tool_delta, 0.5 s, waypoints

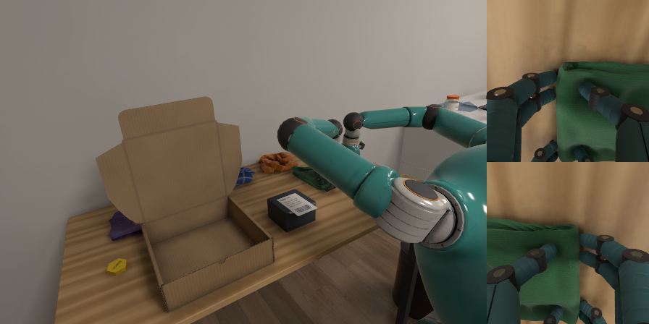R 381 539 1039, -4 100 8, 53 9 -84, 26, tips 0 -22 145, 12 21 146, -12 21 146. L 281 542 978, -4 100 8, -50 -9 86, 25, tips 0 22 145, 12 -20 147, -12 -21 147. Base. Camera 1362, -3 39 92, 100 9 0

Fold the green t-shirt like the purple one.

R500497501500499500486t500508500i500493500m500493500 L500503503501500500485t500493500i500509500m500509500 B500500500
